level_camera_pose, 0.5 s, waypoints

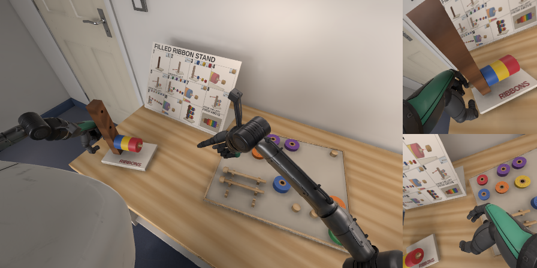R 4 473 402, -78 58 24, 61 59 53, 57, tips 15 10 124, 24 82 125, 6 83 125, -10 40 66, -21 39 60. L -386 533 466, 17 98 -3, -24 1 -97, 18, tips 16 -24 106, 17 -71 108, 6 -43 74, -10 -40 66, -21 -39 59. Base. Camera 601, -3 72 69, 100 4 0
R501618350422558524561559553057t500500500i500500500m500500500r500500500l500500500 L404633367517598497476501403018t500500500i500500500m500500500r500500500l500500500 B500500500

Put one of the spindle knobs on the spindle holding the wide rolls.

R527620335449584517580539546057m500499500r500500499 L404633367517598497476501403019i500501500
